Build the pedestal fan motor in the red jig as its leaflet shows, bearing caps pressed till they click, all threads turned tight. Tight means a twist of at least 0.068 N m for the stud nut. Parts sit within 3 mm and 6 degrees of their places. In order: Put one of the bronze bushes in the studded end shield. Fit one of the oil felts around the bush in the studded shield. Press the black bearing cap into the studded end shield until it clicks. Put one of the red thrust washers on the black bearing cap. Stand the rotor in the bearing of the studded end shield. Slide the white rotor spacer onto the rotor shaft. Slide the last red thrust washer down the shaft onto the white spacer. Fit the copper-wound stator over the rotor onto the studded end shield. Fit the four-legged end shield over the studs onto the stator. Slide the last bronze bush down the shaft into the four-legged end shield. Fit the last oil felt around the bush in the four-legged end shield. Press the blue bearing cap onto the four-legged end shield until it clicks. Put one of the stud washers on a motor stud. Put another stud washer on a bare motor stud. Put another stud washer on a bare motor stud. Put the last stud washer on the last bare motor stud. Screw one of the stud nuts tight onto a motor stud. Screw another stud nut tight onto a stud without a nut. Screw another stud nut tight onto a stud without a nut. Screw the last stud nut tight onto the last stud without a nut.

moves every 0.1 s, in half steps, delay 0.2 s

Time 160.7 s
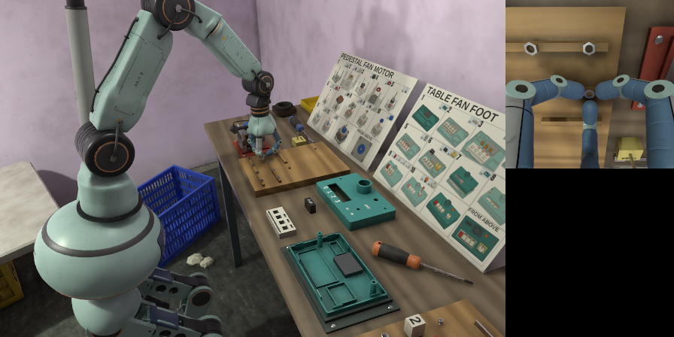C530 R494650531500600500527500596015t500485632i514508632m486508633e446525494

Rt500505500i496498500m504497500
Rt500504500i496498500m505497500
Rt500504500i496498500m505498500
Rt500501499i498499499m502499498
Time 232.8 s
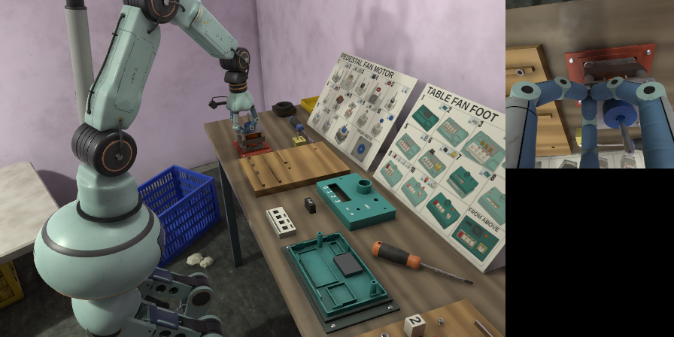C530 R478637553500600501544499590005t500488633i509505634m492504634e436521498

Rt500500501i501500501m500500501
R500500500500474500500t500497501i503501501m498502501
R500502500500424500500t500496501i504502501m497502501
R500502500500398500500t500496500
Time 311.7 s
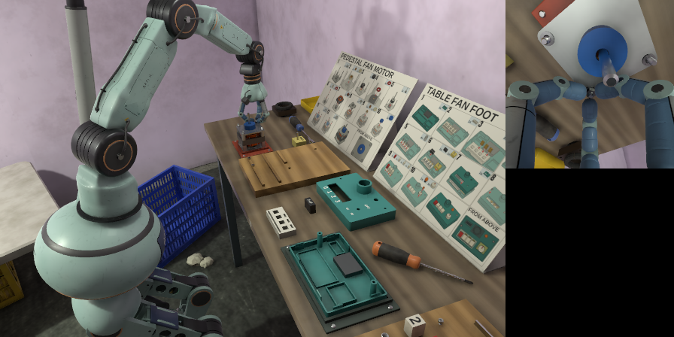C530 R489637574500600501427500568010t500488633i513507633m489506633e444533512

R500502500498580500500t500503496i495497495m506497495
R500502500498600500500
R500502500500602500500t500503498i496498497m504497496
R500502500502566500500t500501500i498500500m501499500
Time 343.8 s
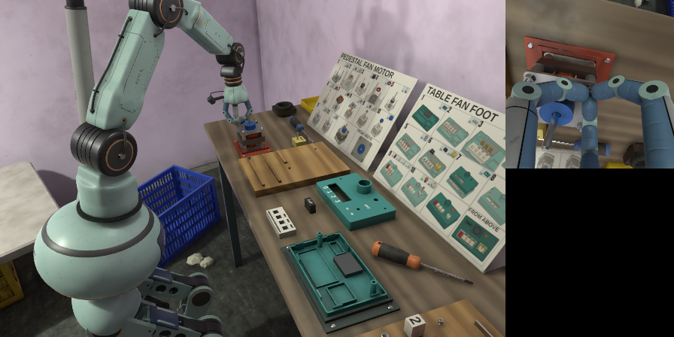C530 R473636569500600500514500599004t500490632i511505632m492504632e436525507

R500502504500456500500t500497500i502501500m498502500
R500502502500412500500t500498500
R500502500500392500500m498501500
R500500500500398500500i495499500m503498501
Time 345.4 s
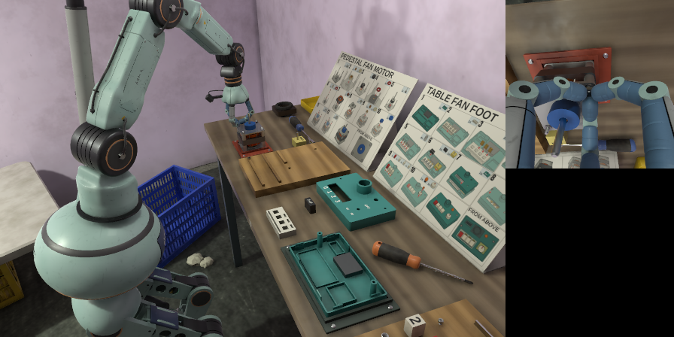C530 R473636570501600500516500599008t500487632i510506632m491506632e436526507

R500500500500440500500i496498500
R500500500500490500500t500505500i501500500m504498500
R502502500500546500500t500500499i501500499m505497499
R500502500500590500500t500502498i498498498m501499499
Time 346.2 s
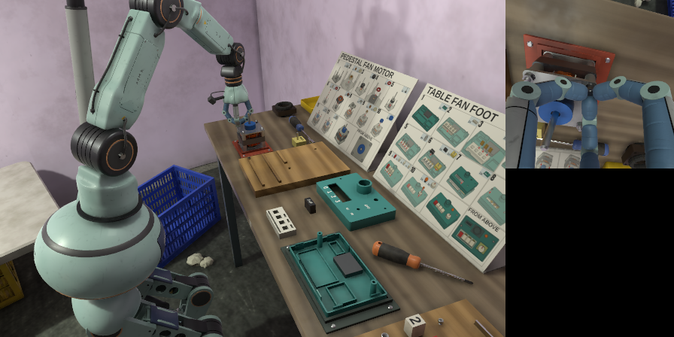C530 R473636569500600500523499597005t500488633i510507633m492504632e436526507

R500502502500452500500t500497500i504502500m498503500
R500502502500410500500i503502500
R500500500500394500500i500500501
R500500500500398500500t500506499i496497500m504497500
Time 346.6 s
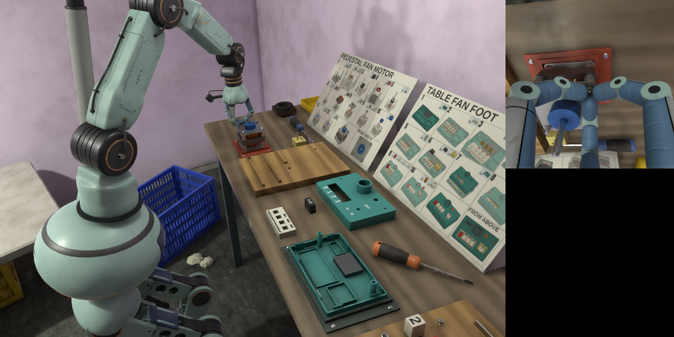C530 R473636570500600500515500599009t500487633i512508632m491505632e436526507

R500500500500440500500m504497500
R500500500500490500500i495497500
R500500500500546500500t500502498i498498498m502499498
R500502500500590500500t500504497i495496496m505497496
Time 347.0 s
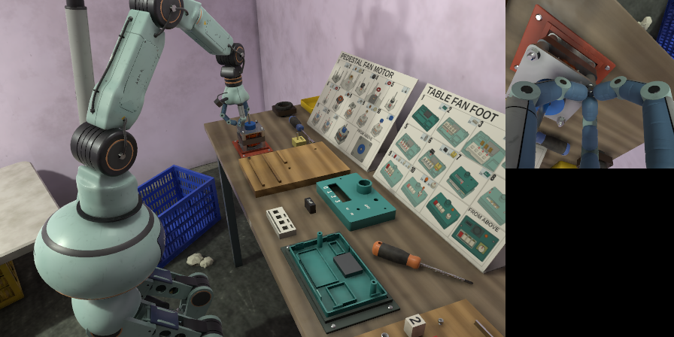C530 R473636570500600501459500591006t500489633i511507633m492505633e436526507

R500502500500608500500i495497495
R500500500500604500500t500503498i496498497m503498498
R500502502500560500500t500501499i499499499m501499499
R500502502500508500500t500499500i501501500m499501500
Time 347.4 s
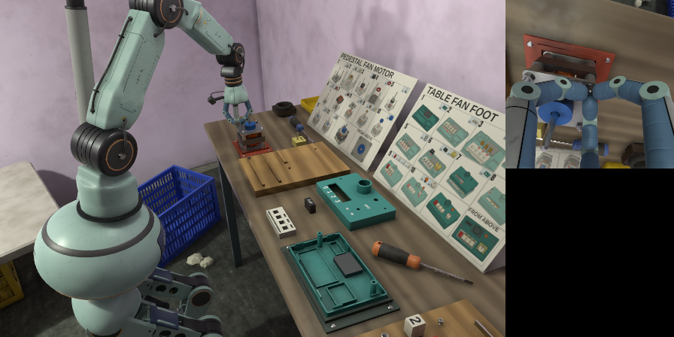C530 R473636569500600501514499599006t500489633i511506633m493504633e436526507

R498500502500454500500t500497500i503502500m497502500
R498500502500410500500
R500502500500392500500i501501500
R502500500500400500500t500506499i495497500m504497500
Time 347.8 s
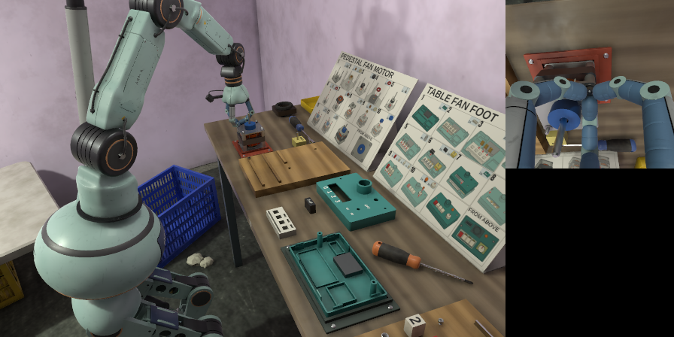C530 R473636569500600500524499597008t500487633i512507633m492505633e436526507

R500500500500440500500i495497500m504497500
R500500500500490500500i495497500m504497500
R500500500500548500500t500501499i498499498m501500499
R500502500500590500500t500504497i494496495m505497496
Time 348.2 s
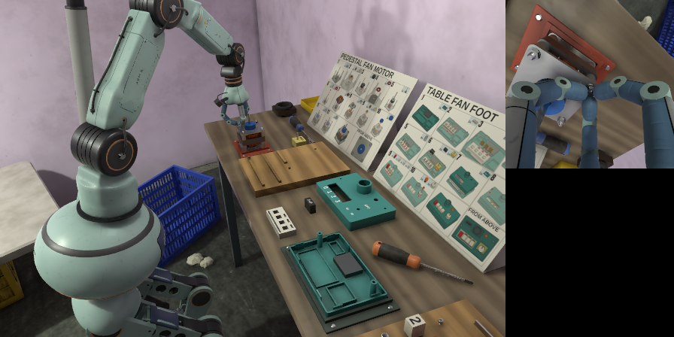C530 R473636569500600501459499591005t500489633i511507634m492504633e436525507

R500502500500606500500
R500502502500602500500t500503498i496498497m503498497
R500502502500562500500t500501499i499499499m501500499
R500502502500510500500t500499500i501501500m499501500
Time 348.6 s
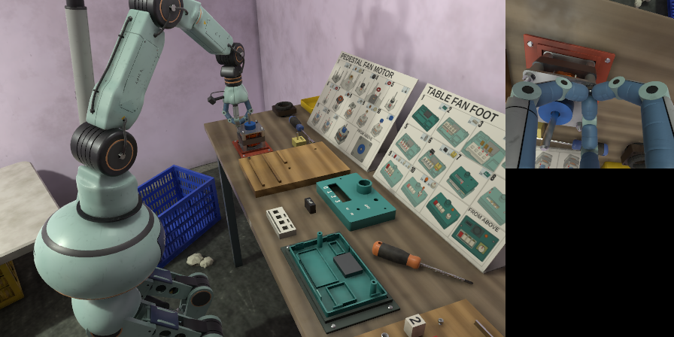C530 R473636569500600501513499599004t500489633i510506633m493504633e436525507

R500502502500454500500t500497500i503502500m497502500
R500502502500412500500
R500502500500392500500i502501500
R500500500500398500500t500505500i496497500m504498500
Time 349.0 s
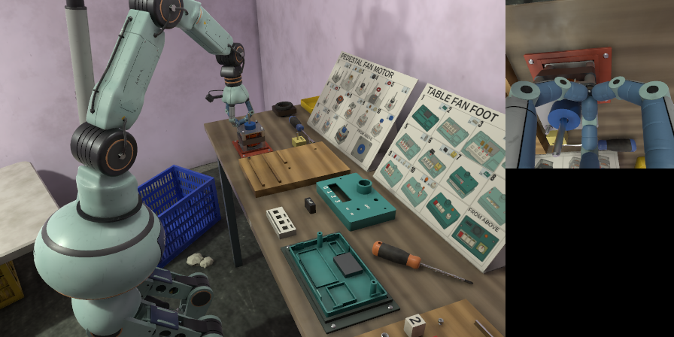C530 R473636569500600500524499597006t500488632i511506633m492504632e436526507

R500500500500438500500i495497500
R500500500500490500500t500505500
R500500500500546500500t500502499i497499498m502499499
R500502500500590500500t500504496i494497495m505497495
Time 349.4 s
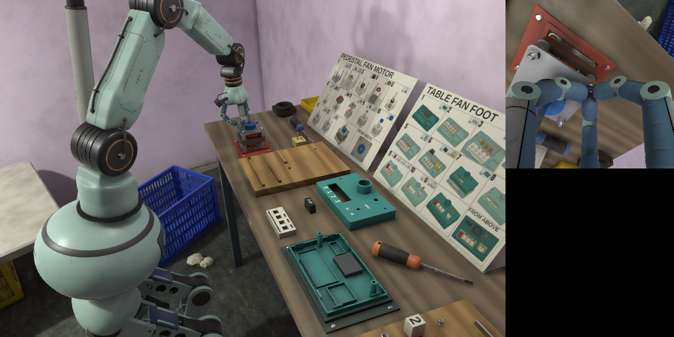C530 R473636570500600501459499591006t500489633i511506634m492504633e436526507

R500502500500610500500
R500502500500604500500
R500500502500564500500t500505496i495496496m506498496
R500500502500522500500
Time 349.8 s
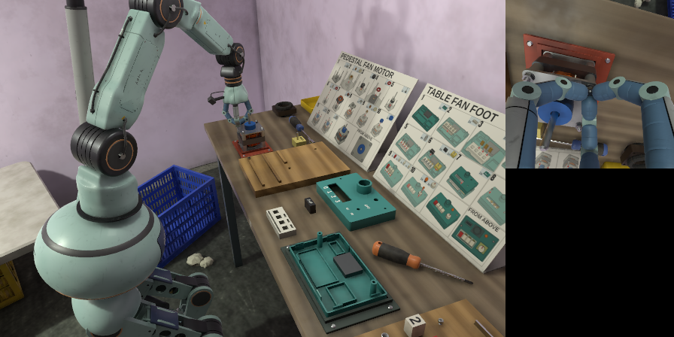C530 R473636569500600501513499599005t500489633i510506633m492504633e436525507

Rt500506495i494495495m507497495
hold
Rt500506496i495496496m506498496
R500500502500496500500t500502499i498499499m502499499
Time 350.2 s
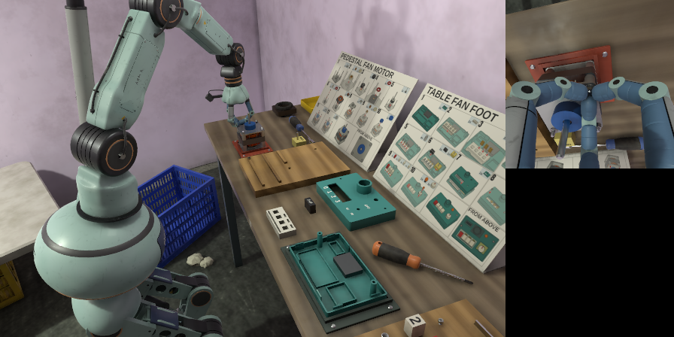C530 R473636569501600500541499591005t500488633i510506633m492503632e436526507

R500500502500486500500t500499500i501501500m499501500
R500500502500448500500t500497500i503501500m498502500
R500502502500410500500
R500502500500394500500i501501500
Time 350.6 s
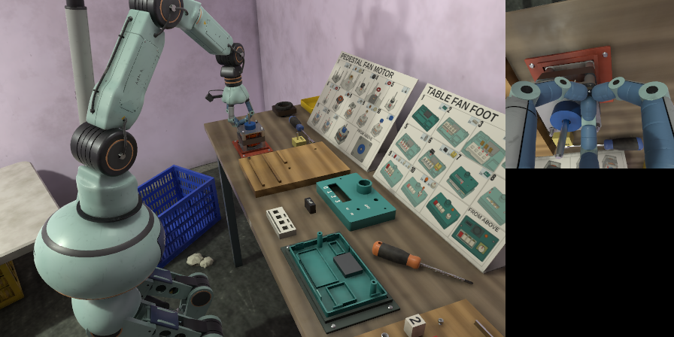C530 R473636569501600500537499593005t500488633i509506632m492503632e436526507

R500500500500398500500t500506499i496497500m504498500
R500498500500440500500i496497500m504498500
R500500500500490500500t500505500i498499500m504498500
R500502500500546500500t500501499m501500499
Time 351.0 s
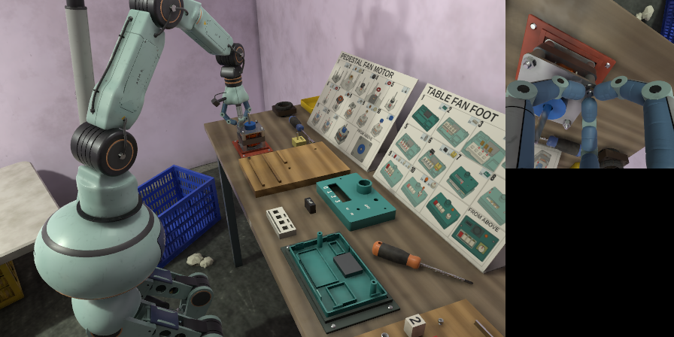C530 R473636570500600501461499592006t500488633i511507633m492504632e436526507

R500502500500590500500t500504497i494496496m505497496
R500502500500608500500t500507494i490494492m509495492
R500502500500602500500t500507495i491495493m508496494
R500502502500562500500t500502498i497498498m503499498
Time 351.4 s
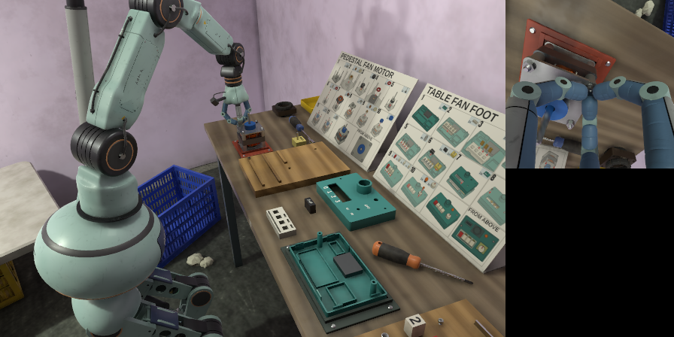C530 R473636569501600501492499600006t500488633i511507633m493504633e436525507

R498502502500512500500t500499500i502501500m499501500
R498502502500454500500t500497500i504502500m497502500
R500502502500410500500
R500500500500392500500i501501500
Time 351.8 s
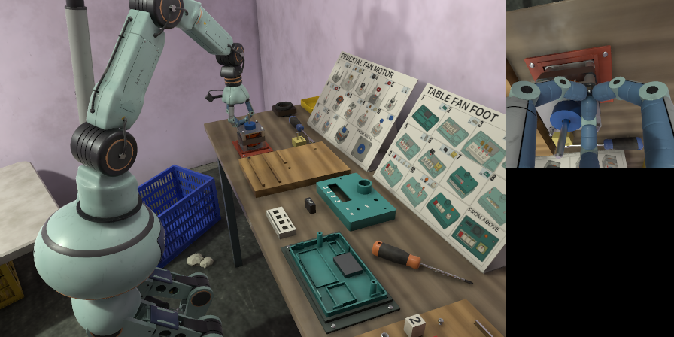C530 R473636569501600501532499595006t500488633i510507633m492504632e436526507

R500500500500398500500t500506499i495497499m505498500
R500500500500440500500i495497499m505498500
R500500500500490500500i496497500m505498500
R500500500500548500500t500502498i498498498m502499498
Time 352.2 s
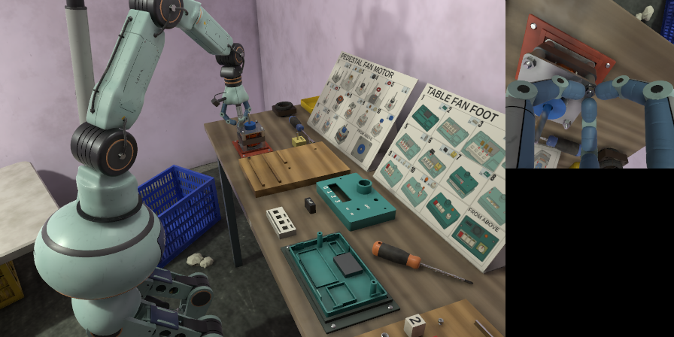C530 R473637570500600501466499594010t500487633i512508633m490505633e436526507

R500502500500590500500t500504496i495496495m505497495
R500502502500608500500
R500502502500602500500t500503498i496498497m503498497
R500502502500562500500t500501500i499500500m501499500
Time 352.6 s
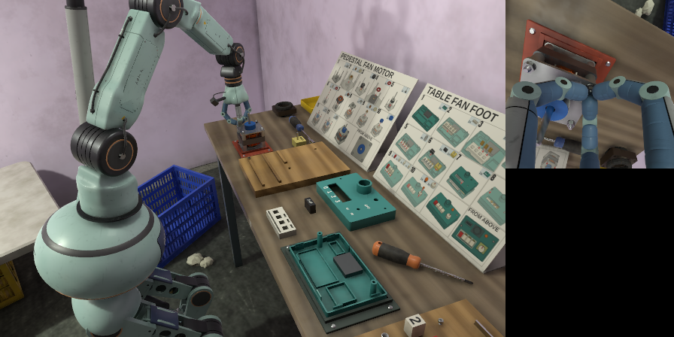C530 R473636569501600501493499600005t500489633i511506633m493504633e436525507

R498502502500510500500t500499501i501502501m499501501
R498502502500454502500t500497501i503503501m497502501
R500502502500412502500i503502501
R500502502500392500500i501501500
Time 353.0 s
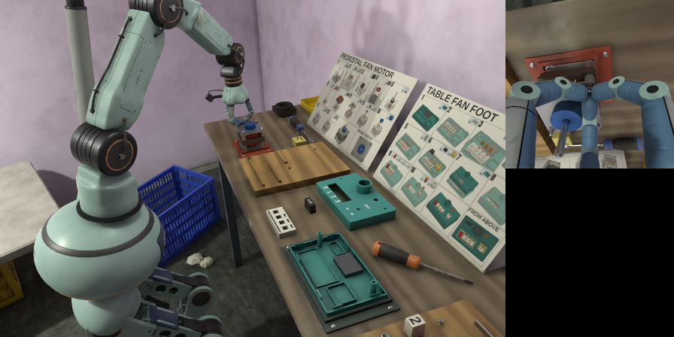C530 R473636569501600501536499593005t500489633i510505632m493504633e436526507

R500500500500398500500t500501499i495497499m505497499
R500500498500440500500m505497499
R500500500500490500500
R500500500500546500500t500502499i499499498m502499498
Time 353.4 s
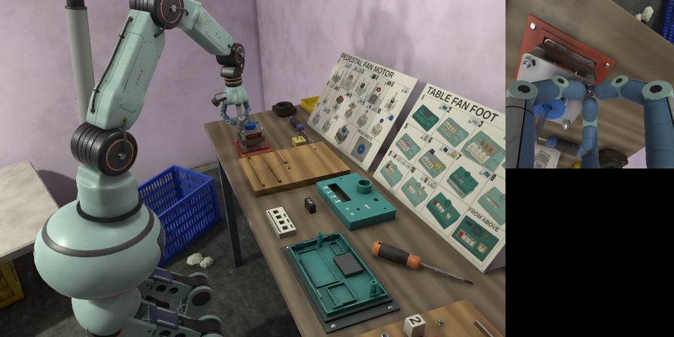C530 R473637570500600501466499594009t500486633i512507633m491505633e436526507

R500502498500590500500t500504498i496497496m504497496
R500502498500606500500m505497496
R500500500500600500500t500503498i496498497m504497497
R500500500500560500500t500501499i499499499m501499499
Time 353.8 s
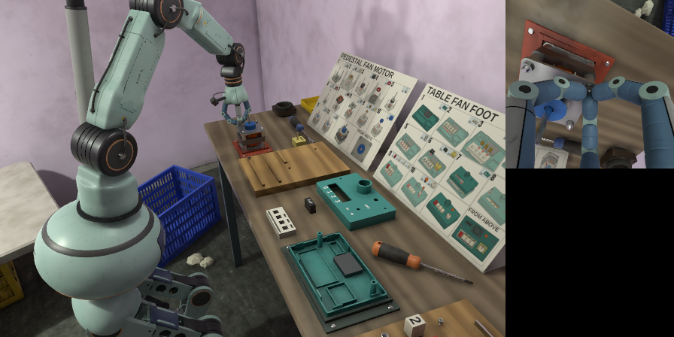C530 R473636570500600501493499600006t500487632i510506632m493504633e436526507

R500500500500510500500t500499500i501500500m499501500
R500500500500454500500t500498500i502501500
R500500500500410500500m499501500
R500500500500394500500t500500501m496502500
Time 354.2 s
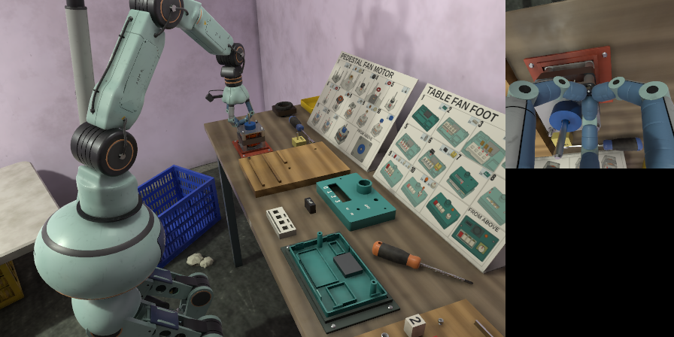C530 R473636570500600501537499593006t500487632i510506632m492504633e436526507

R500500500500398500500t500505500i496498500m504497499
R500500500500440500500m504497500
R500500500500490500500t500505500i498499500
R500502500500546500500t500502498i498498498m502499498
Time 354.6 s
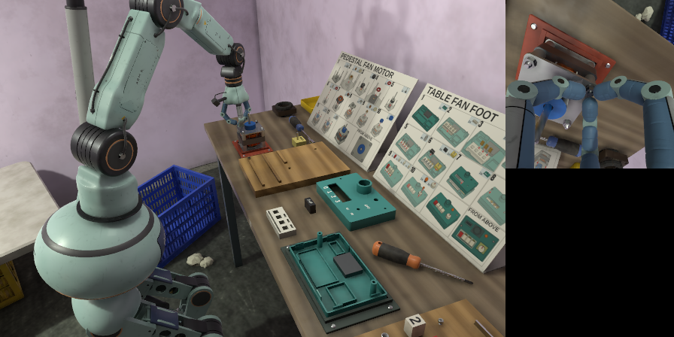C530 R473636570500600501461499592006t500488633i511506633m492505633e436526507

R500504500500590500500t500505496i493496494m506497494
R500504500500610500500t500508494i489494491m509494491
R500502502500604500500t500507495i491495493m508495493
R498502502500562500500t500502499i497499498m503498498
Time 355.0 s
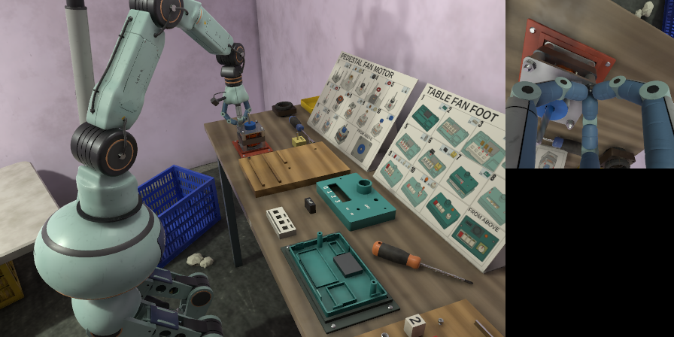C530 R473636569500600501491499600006t500489633i511506633m493505633e436526507

R498502502500512500500t500499500i501501500m499501500
R498502502500456500500t500497500i503502500m497502500
R500502502500412500500
R500500502500394500500i501501501m498501501
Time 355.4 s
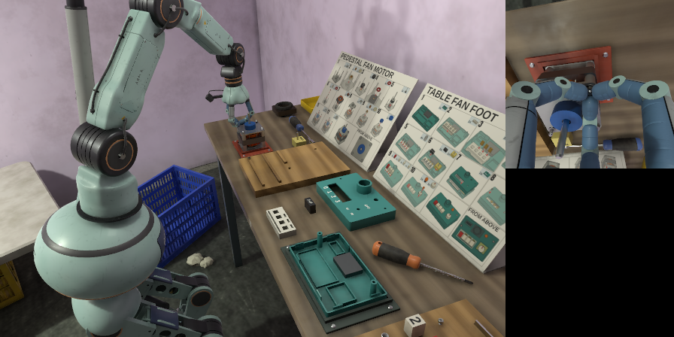C530 R473636569500600501536499593006t500488633i511506633m493505633e436526507

R500500500500398500500t500506500i495498500m504497500
R500500500500440500500t500506500i495498500
R500500500500490500500i495497499m505497499
R500500502500546500500t500502498i497498498m502499498
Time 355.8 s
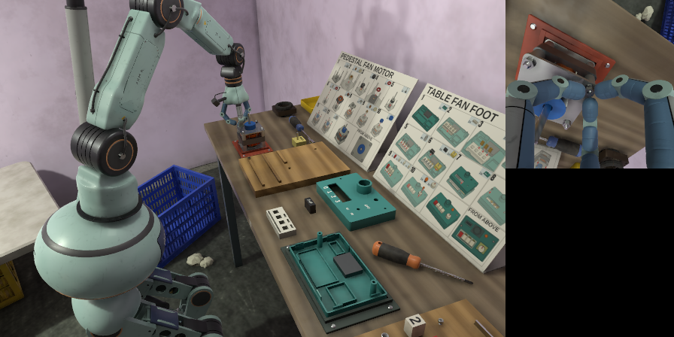C530 R473637570500600501466499594009t500487633i512507633m491506633e436526507

R500502502500590500500t500504496i495497495m505497495
R500502500500608500500m504497496
R500502500500604500500t500503498i496498498m503498498
R500502502500562500500t500501500i499499500m501500500
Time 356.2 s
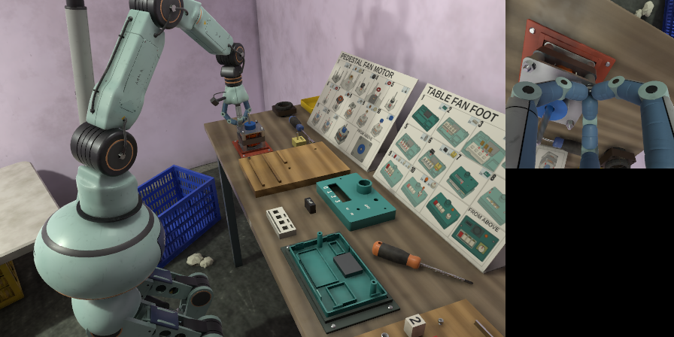C530 R473636569500600501502499600004t500489633i510505633m493504633e436526507

R500502502500510500500t500499501i501501501m499501501
R500502502500454500500t500497500i503502500m497502500
R500502502500410500500t500497500i504502500
R500502502500390500500i502501500
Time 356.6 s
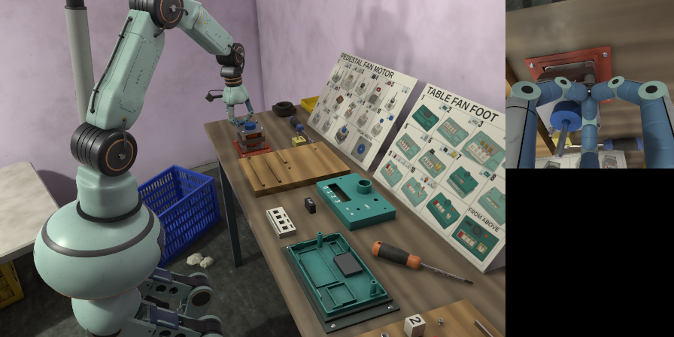C530 R473636569500600501537499593005t500488633i510505633m493504633e436526507

R500500500500398500500t500506499i495498500m504498500
R500500500500438500500i495498500
R500500500500492500500i495498500
R500500500500548500500t500502498i497498498m502499498
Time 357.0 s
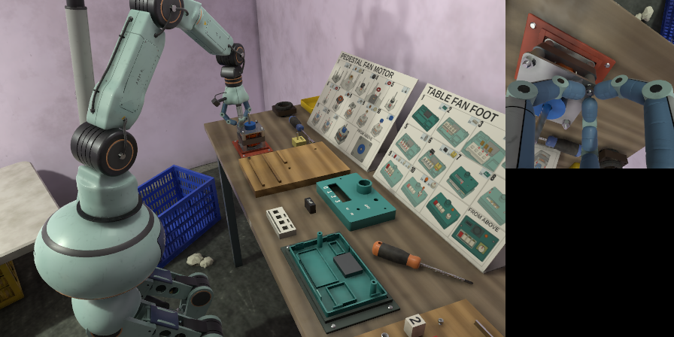C530 R473637570500600501461499592007t500488633i511506633m492505633e436526507

R500502500500590500500t500504496i494496495m505497495
R500502500500606500500
R500502500500602500500
R500502502500564500500t500506496
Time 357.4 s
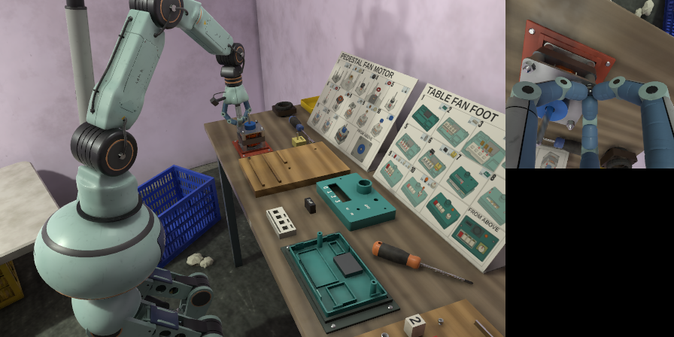C530 R473636570500600501493499600005t500488634i510506634m493504633e436526507

R500500502500522500500i494495495m507497496
hold
Rt500507495i493494494m508497494
Rt500506496i494496496m506497496
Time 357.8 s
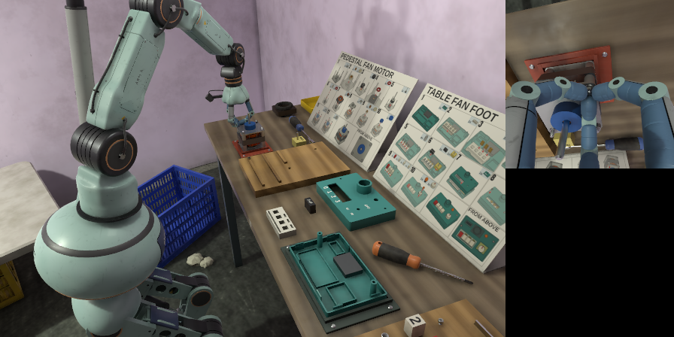C530 R473637569500600501541499591005t500488633i510506633m492503633e436526507

R500500502500496500500t500502499i498499499m502499499
R500500502500486500500t500499500i501501500m499501500
R500502502500448500500t500497500i503502500m497502500
R500502502500410500500
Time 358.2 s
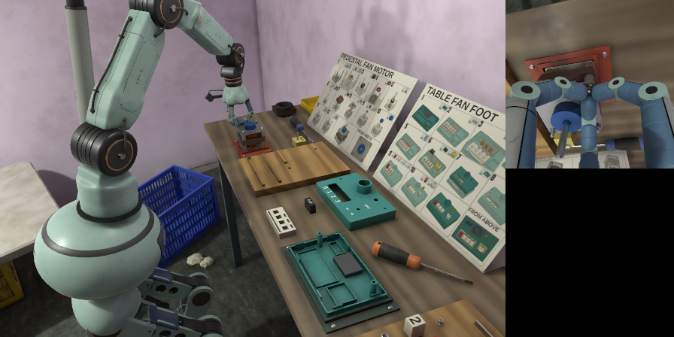C530 R473636569500600501540499592005t500488633i509506633m492503633e436526507

R500500500500394500500i502501500m498501500
R500500500500400500500t500506499i496497500m505498500
R500500500500438500500m505498500
R500500500500490500500m505498500
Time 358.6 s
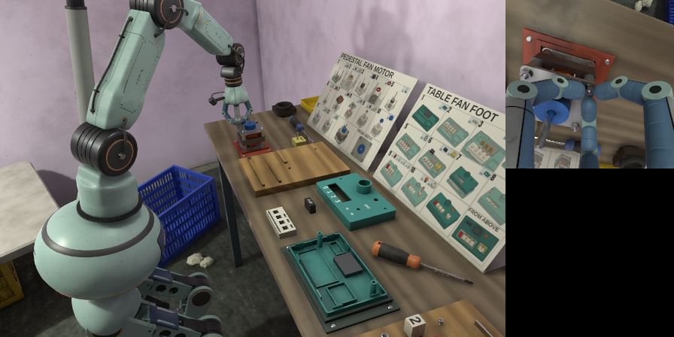C530 R473637570500600501484499599011t500485633i512508633m490505633e436526507

R500500500500546500500t500502498i498498497m502499498
R500502500500590500500t500504496i495496495m505498495
R500502500500608500500
R498500500500602500500t500504497i496497497m504498497
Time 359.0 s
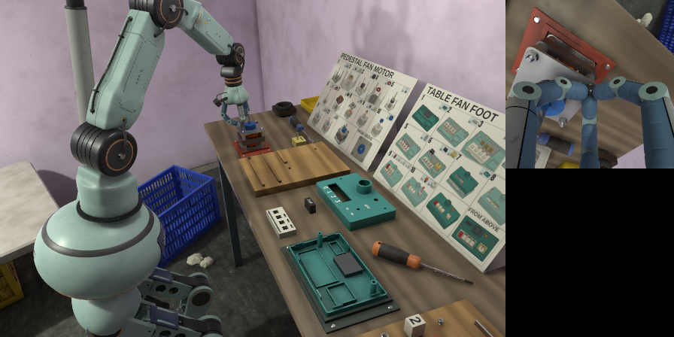C530 R473636570500600501472499596005t500488634i510507634m493504634e436526507

R498500502500562500500t500501500i499499500m501499500
R498500502500510500500t500499501i501501501m499501501
R498500502500454500500t500497500i503502500m497502500
R500502502500410500500t500497500
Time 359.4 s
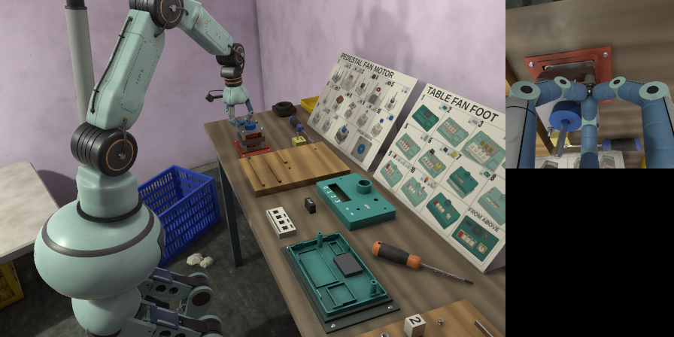C530 R473637569500600501538499592006t500488633i510506633m492503633e436526507

R500502500500392500500i502501500
R500500500500398500500t500506499i495497500m505498500
R500500500500440500500i495497500m505498500
R500500500500490500500t500506499i495496499m505498500
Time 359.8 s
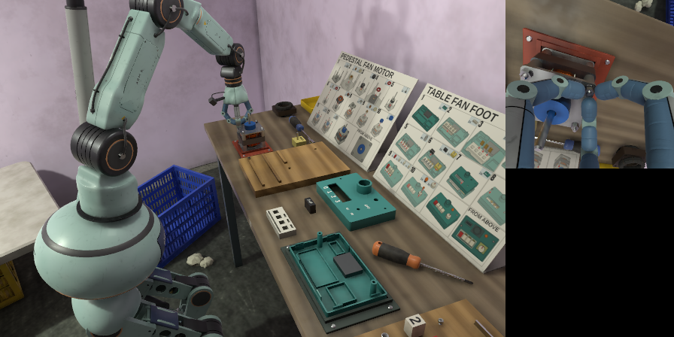C530 R473637570500600501475499597012t500485634i513508633m490505633e436526507

R500500500500546500500t500502498i497498497m502499498
R500502500498590500500t500504496i495496495m505497495
R500502500500608500500
R500502502500604500500t500503498i496498497m503498497
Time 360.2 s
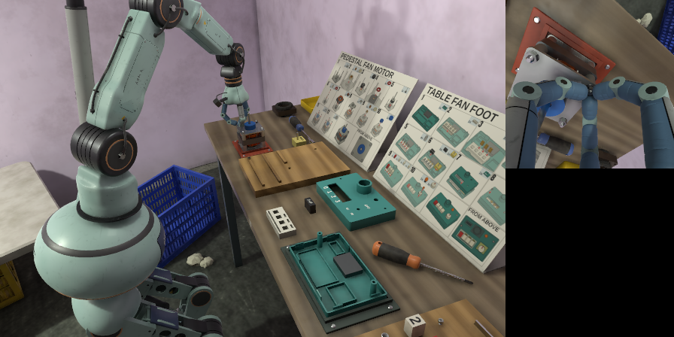C530 R473636570500600501481499598005t500489633i510506634m493504633e436526507

R500502502500560500500t500501500i499500500m501499500
R500502502500508500500t500499501i501501501m499501501
R498502502500454500500t500497501i503503501m497502501
R500502502500410500500
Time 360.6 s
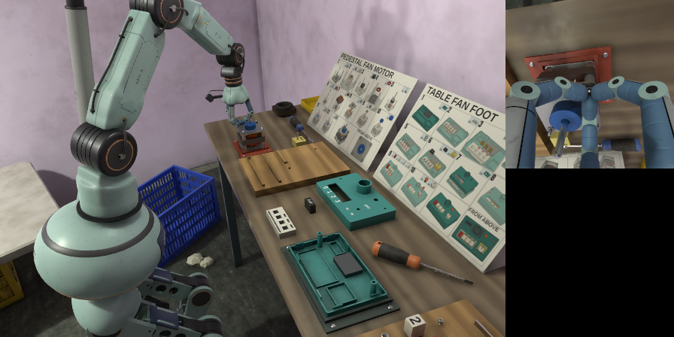C530 R473636569500600500538500592005t500488633i510505633m493504632e436526507

R500502500500392500500i502501500
R500500500500398500500t500506499i495497499m505497499
R500500500500438500500m505497499
R500500500500490500500t500506499i495497499m505497499
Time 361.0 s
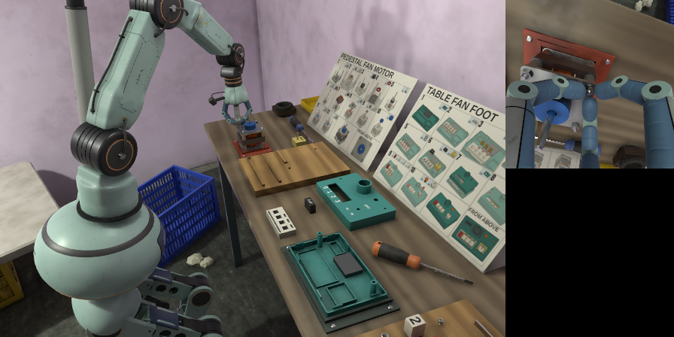C530 R473637570500600501475500597011t500486634i512507633m490506633e436526507

R500500500500546500500t500502498i497498497m503498497
R500502500500590500500t500504496i495496495m505497495
R500502500500610500500
R500502500500604500500t500504497i496497497m504498497
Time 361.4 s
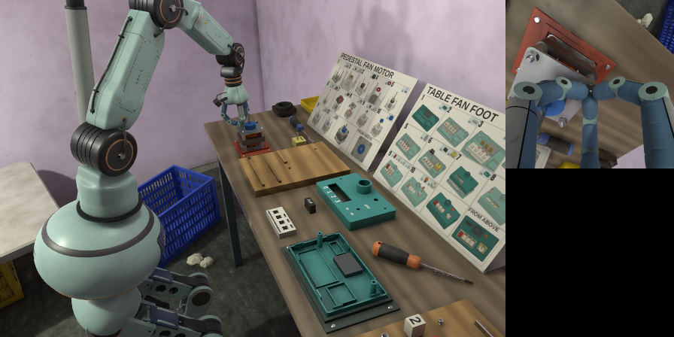C530 R473636570500600501472499596005t500489634i510506634m493504634e436526507

R500500502500560500500t500501499i499499499m502500499
R500500502500508500500t500499501i501501501m499501501
R498502502500454500500t500497500i503502500m497502500
R498502502500410500500t500497500
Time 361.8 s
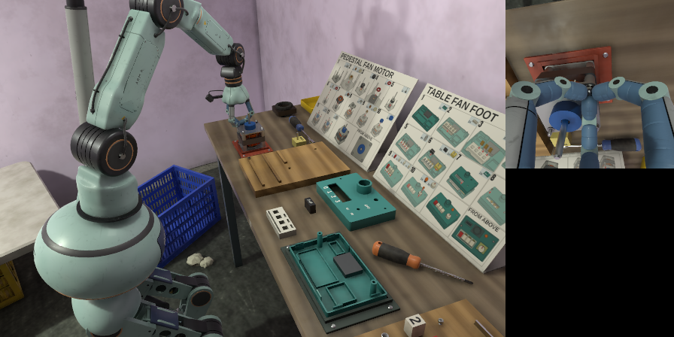C530 R473637569500600500538500592005t500488633i510506633m493504633e436526507

R500500500500392500500i502501500
R502500500500398500500t500507499i495497500m505498500
R500500500500440500500t500507499i495497500m505498500
R500500500500490500500t500506499i495497499m505497499
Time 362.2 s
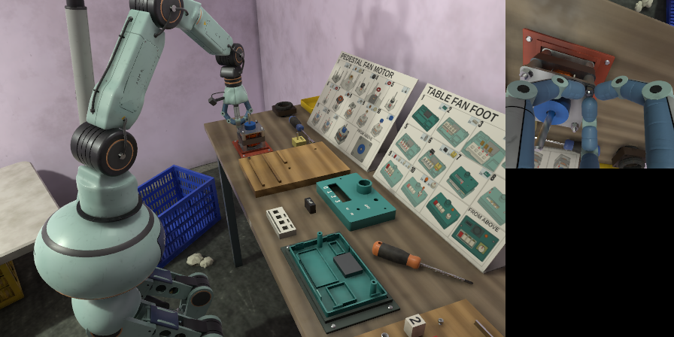C530 R473637570500600501475500597011t500485634i512508633m490506633e436526507

R500500500500546500500t500502498i497497497m502499498
R500502500500590500500t500504496i494496495m505497495
R500502500500608500500
R500502500500604500500t500504497i495497496m504498497
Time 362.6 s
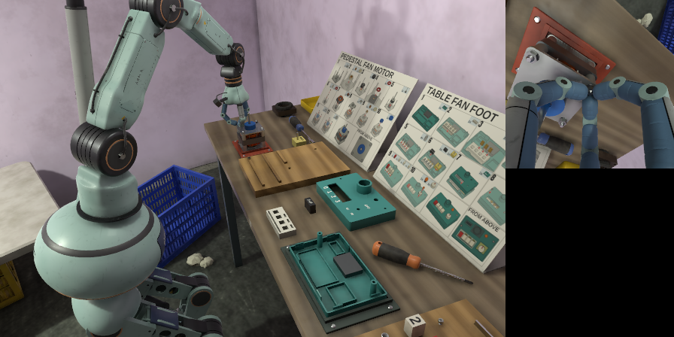C530 R473636570500600501482499598005t500488634i510506634m493504633e436526507

R498500502500562500500t500502499i499499499m501499499
R498500502500510500500t500499500i501501500m499501500
R500502502500452500500t500497500i503502500m497502500
R500502502500410500500t500497500i504502500
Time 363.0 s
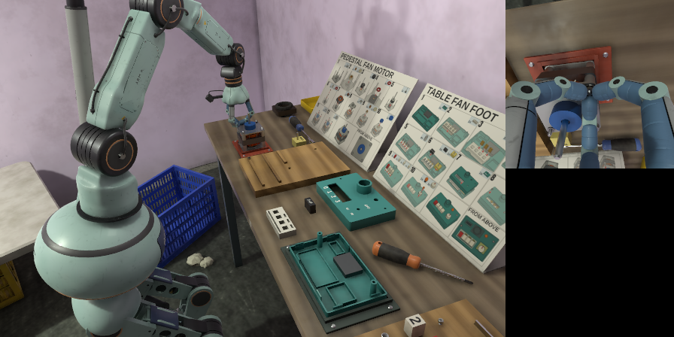C530 R473637569501600500539499592006t500488634i510506633m492504633e436526507

R500500500500394500500i502501501
R500500500500396500500t500506499i495497499m505497500
R500500500500440500500i495497499m505497500
R500500500500492500500t500506499i495497499
